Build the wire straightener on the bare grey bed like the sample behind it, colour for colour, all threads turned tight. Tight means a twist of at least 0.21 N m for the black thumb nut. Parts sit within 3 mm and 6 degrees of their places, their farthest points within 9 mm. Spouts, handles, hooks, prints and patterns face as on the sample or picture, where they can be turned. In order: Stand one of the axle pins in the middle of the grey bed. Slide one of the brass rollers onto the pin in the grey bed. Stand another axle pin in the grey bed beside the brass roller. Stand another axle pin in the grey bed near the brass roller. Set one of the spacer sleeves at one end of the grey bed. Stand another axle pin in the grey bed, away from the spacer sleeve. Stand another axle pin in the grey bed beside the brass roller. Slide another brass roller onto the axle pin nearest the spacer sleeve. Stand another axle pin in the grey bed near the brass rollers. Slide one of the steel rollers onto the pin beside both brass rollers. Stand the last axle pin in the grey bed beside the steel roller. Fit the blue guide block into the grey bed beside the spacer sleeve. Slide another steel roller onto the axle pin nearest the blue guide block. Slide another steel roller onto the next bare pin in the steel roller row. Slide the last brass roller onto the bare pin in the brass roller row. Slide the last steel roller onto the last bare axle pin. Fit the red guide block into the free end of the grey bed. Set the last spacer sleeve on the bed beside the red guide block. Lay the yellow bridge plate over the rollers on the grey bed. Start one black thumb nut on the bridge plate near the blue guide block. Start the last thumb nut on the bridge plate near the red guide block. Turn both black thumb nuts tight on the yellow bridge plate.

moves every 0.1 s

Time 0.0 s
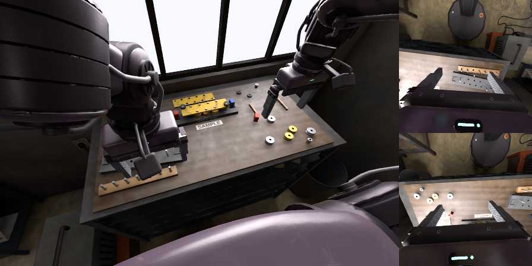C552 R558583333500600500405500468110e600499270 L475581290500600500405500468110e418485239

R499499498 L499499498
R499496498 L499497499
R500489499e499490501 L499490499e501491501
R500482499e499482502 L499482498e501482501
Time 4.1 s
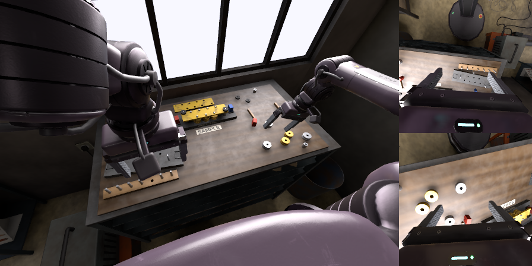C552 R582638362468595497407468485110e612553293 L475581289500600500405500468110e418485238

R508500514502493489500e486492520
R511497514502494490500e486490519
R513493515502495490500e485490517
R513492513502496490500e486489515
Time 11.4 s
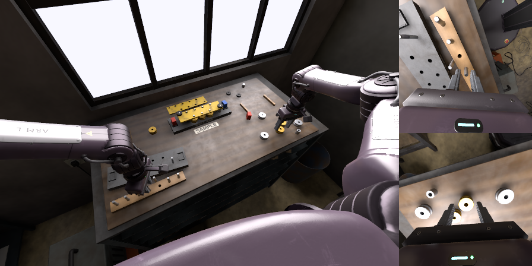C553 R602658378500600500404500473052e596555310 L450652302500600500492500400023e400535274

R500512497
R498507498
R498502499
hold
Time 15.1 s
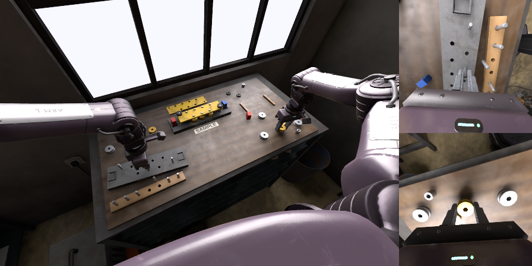C553 R602660378500600500404499473038e596556311 L446649322499600499532499405008e403537277

L499506499
L499506499
L499506498
L499504498
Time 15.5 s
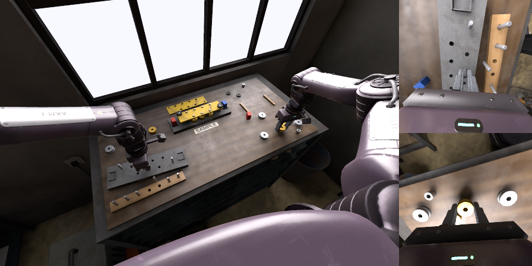C553 R602660378500600500404499473038e596556311 L446652322499600499532500405008e403539278

hold
L500500499
hold
hold
L500500498500500500511
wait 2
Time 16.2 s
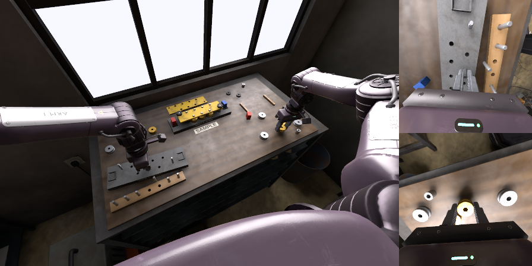C553 R602660378500600500404499473038e595556311 L446652322499600499532500405008e404539278

hold
hold
L499500499
R497492497501498500500 L499494499
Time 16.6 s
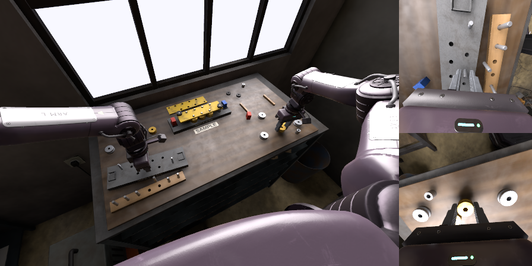C553 R602660378500600500404499473038e595556311 L446652322499600499532500405019e404539278

R493481495501495499500 L499486498
R483473492500491499500 L496482495501498500504
R470470487500487500500 L490485490501494500500
R459473483500485500500 L483489484500491499500e487492488
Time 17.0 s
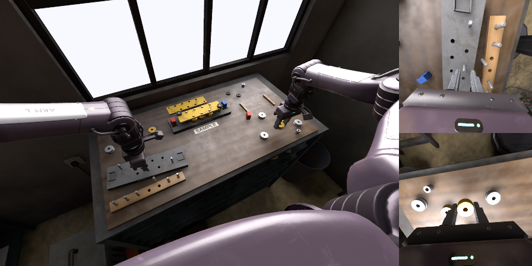C553 R594650376500600501408500460038e600550306 L444646321499600500536500407023e400536275

R454479481499485500500 L478493478500489499500
R452485482499485500500 L475496476500488500500
R451490482500484500500 L475498476500488500500
R451495481500484500500 L475498476500488500500
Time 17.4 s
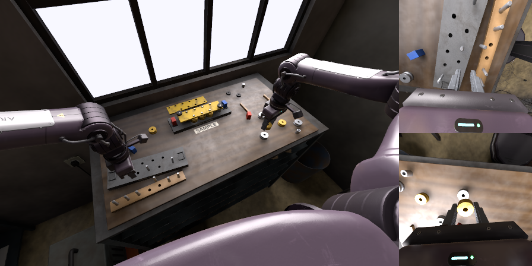C553 R574643368501600500420501440038e603548305 L434644312500600500552500414023e391534266

R451497481500485501500 L475498475500487500500e478507476
R451498481500485501500 L475498475500487500500e477510473
R451499481500484500500 L475498475500488500500e479508472
R451499481500484500500 L475498475500488500500e481509471
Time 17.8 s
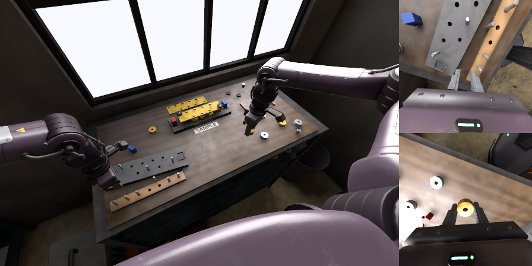C553 R555643362500600500435500424038e598547309 L424643302500600500566500425023e380536253

R450499481500485500500 L475498475500488500500e482514469
R451499481500485500500 L475498475499488500500
R451498481500485500500 L475498475500487500500
R451498481500485500500 L475498476500487501500
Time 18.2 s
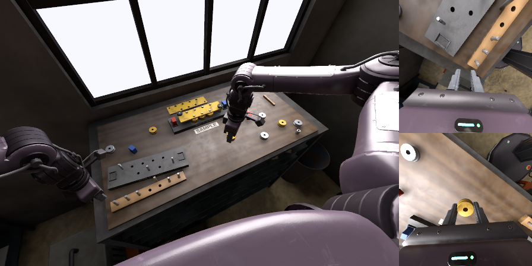C552 R530643353500600501457501410038e588547316 L412643291500600500580500441023e372541237

R452499481500484500500 L475498475500488501500
R452499482500484501500e462497516 L477499477500489500500
R451499482500485501500 L480499479500489500500
R452498482500485500500 L484499483500491500500
